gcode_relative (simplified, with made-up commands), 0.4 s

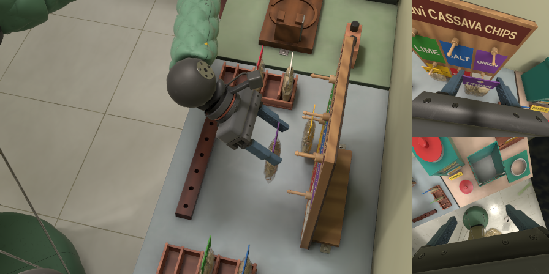R 694 -257 1227, 0 0 -100, 0 -100 0, 110. L 741 295 1018, 78 15 -60, 19 -98 0, 69. Base. Camera 901 -350 1950, -25 52 -81, 90 43 -1

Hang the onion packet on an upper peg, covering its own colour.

T1 G91 G1 X-0.5 Y-0.9 Z0.1
T2 G91 G1 X28.4 Y-15.0 Z4.8 A0.0 B0.0 C0.0 S68.1
